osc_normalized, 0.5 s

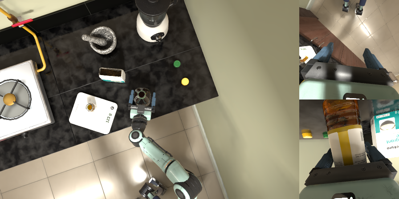R 439 -585 105, 43 -80 -41, 88 47 1, 94. L 297 -12 291, 0 0 -100, 0 100 0, 94. Camera 342 -505 1456, 4 -6 -100, -82 -57 0

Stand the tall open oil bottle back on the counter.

[-0.075, 0.146, 0.056, 0.000, 0.000, 0.000, -0.99, 0.000, 0.000, 0.000, 0.000, 0.000, 0.000, -1.00]
